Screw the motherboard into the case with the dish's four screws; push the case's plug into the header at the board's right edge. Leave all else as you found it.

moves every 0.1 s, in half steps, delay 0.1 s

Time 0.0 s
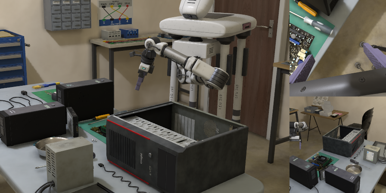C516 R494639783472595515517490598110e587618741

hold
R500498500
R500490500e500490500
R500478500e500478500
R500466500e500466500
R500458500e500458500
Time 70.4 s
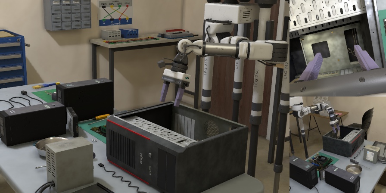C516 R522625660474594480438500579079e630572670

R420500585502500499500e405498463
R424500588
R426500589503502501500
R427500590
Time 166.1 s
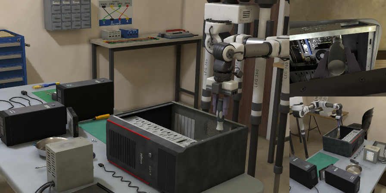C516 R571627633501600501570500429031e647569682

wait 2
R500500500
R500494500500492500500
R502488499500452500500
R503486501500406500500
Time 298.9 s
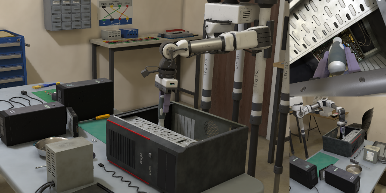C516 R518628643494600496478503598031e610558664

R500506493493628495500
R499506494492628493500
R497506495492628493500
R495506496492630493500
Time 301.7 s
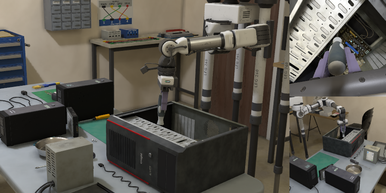C516 R518625643494600496484503599031e610555665

R495500503507372505500e495484503
R495498503508372507500
R497500502508372507500
R496498500507374505500
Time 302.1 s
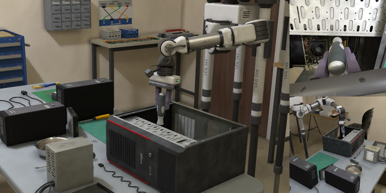C516 R517625644494600496409496542031e608551666

R494498501507374505500
R494498501507374505500e489488502
R495498499507374505500e498508497
R496500498507372505500
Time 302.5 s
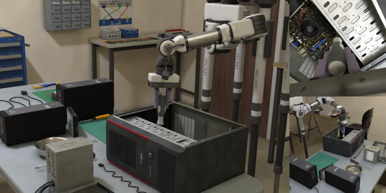C516 R516625644495600496410493458031e606548666

R495500496507372505500
R498498497507372505500e491480505
R499498498506400506500
R499498498504446502500
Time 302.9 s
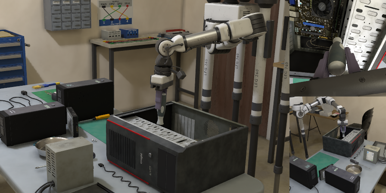C516 R515625643495600496474495404031e605546667

hold
R500500500500498500500
R500500500
hold
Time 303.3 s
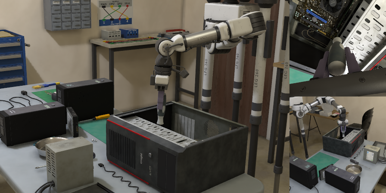C516 R515625643495600496488495401031e605545667

R500500500
R503504501
R506508499
R506510499
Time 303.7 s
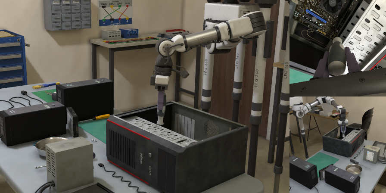C516 R515625643495600496488495401031e605545667

R502510499
R500512500
R499512498500508500500
R500510500496548498500
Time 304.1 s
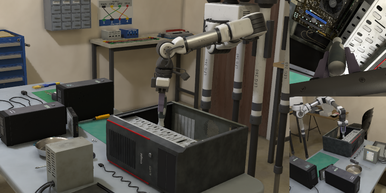C516 R516627643495600496487495401031e605546667

R501510502495592496500
R502510503493620495500
R504510502493628495500
R504510502493628495500
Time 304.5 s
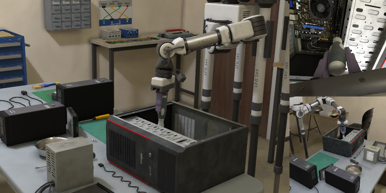C516 R516627643495600496441494420031e606549666

R505510501493628495500
R505510501490628494500
R504510500493628495500
R505510497493628495500
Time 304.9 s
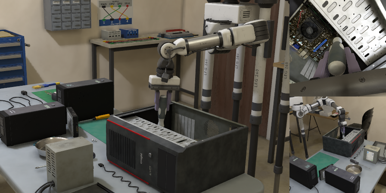C516 R517627644494600496400494494031e608553665

R505510497493628495500
R505510497493630495500
R504510495492630493500
R503510494492628493500
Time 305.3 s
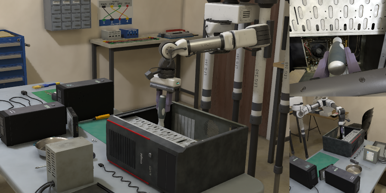C516 R518627644494600496440500580031e610557665

R503510494493628495500
R500510493493628495500
R499508494492628493500
R497508495492628493500
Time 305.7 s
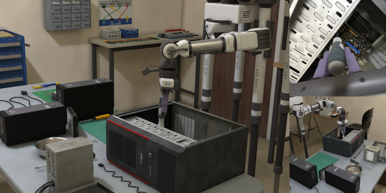C516 R519627642494600496522505597031e610560664

R497508495492628493500
R497508495493628495500
R495508496492628493500
R494508497492628493500
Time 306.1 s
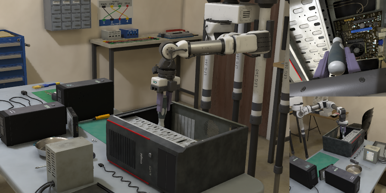C516 R518627642494600496583507555031e610562664

R495508499492628493500
R495508499493628495500
R496508500493630495500
R496508500492630493500
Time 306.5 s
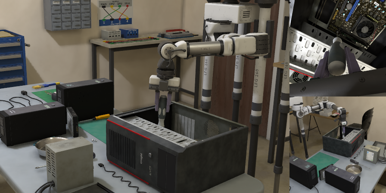C516 R517627641495600496592504461031e609564663

R497508502493620495500
R498502501494580497500
R501494502497528499500
R502488499503460501500
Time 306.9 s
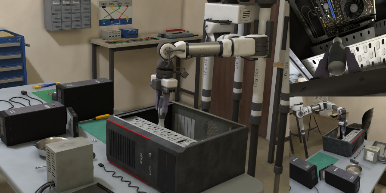C516 R516627642495600496548499412031e609565663

R502486499506408503500
R503490498507380505500
R503496498507374505500
R504498500508372507500
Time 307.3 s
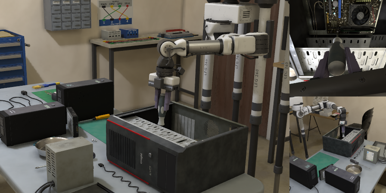C516 R517625642495600496590503456031e609562663

R503500501508372507500
R503500501508374507500
R504500502507374505500
R504500502507374505500e504492502
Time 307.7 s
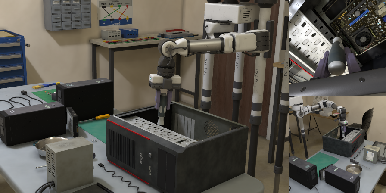C516 R517625642494600496591507540031e610560664

R502500503507374505500
R502500503508374507500
R500498504508372507500
R500498504508372507500
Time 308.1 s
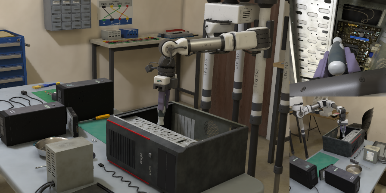C516 R518626642494600496528505596031e610557665

R499498505507374505500
R497500506507374505500
R496500505507372505500
R495500503508372507500
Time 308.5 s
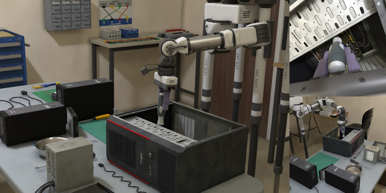C516 R518625643494600496454501589031e609554665

R497498502508374507500
R497498502508374507500e493484504
R494498501507374505500
R494500501507372505500
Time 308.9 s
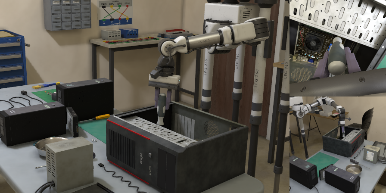C516 R517625644494600496403495522031e608550666

R495498499507372505500e493494500
R496498498507372505500e498508497
R496498498508374507500
R495498496508374507500
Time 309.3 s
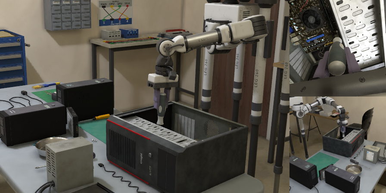C516 R516625643495600496428493431031e606548666

R498498497507382505500
R499500498506422503500
R499500498503466501500
hold
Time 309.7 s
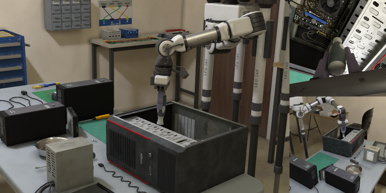C516 R515625643495600496486495401031e604545667

hold
hold
R504504500
R506508499
R506512499
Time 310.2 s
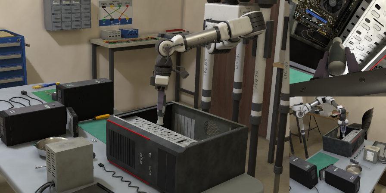C516 R515625643495600496487495401031e604545667

R502510499
R500510500
R498512501499506498500
R499514503496546498500
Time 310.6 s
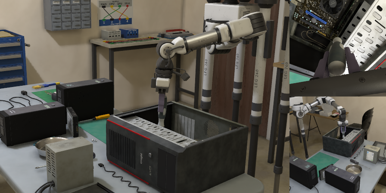C516 R516627643495600496487496401031e605546667

R499518503494592497500
R502520503493620495500
R502520503493626495500
R504520502493626495500
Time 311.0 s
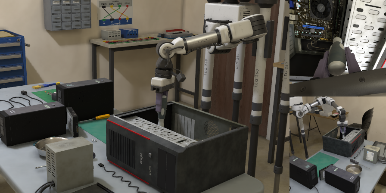C516 R516627644495600495433493426031e606549666

R504520500493626495500
R506520499493628495500
R506520499493628495500
R505520497493626495500
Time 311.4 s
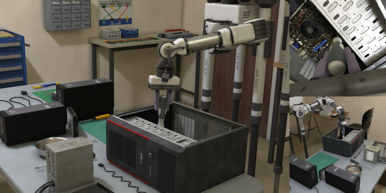C516 R517628644495600495400495504031e608553665

R505520497493626495500
R504520495494626494500
R504518495494628494500
R503518494493628492500
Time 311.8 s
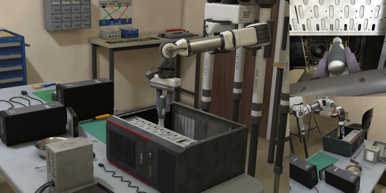C516 R518628644494600495437500578031e610556665

R503518494492628493500
R502518492492626493500
R499518491492626493500
R498518492492626493500
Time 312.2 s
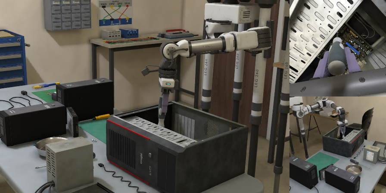C516 R519628643493600496508505600031e611559664

R498518492492626493500
R496518493492626493500
R494518494492628493500
R493518495492628493500
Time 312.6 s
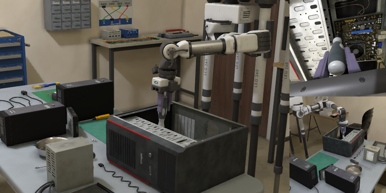C516 R518628642493600497580507559031e610562664

R494518497490628494500
R494518497490628494500
R495518499490628494500
R493518500492628493500
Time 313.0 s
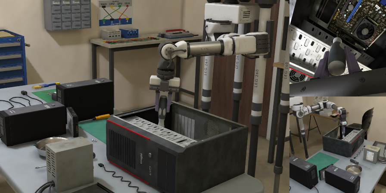C516 R517628641495600497597505477031e609564663

R494518501493620495500
R496518500494582497500
R497518499497538499500
R499518498
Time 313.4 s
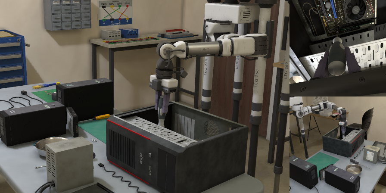C516 R516628642495600496557500418031e608565663

hold
hold
R500504500
R503492501500496500500
R503486501503456501500
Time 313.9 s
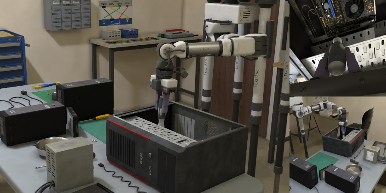C516 R516628642495600496554500416031e608564663

R504482500505410504500
R504488500507382505500
R503496498508376507500
R503500498508374507500
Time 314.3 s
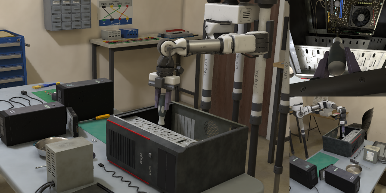C516 R517625642495600497592503461031e609561664

R504500500507374505500
R504500502507374505500
R502500503507376505500e504492502
R502500503508376507500
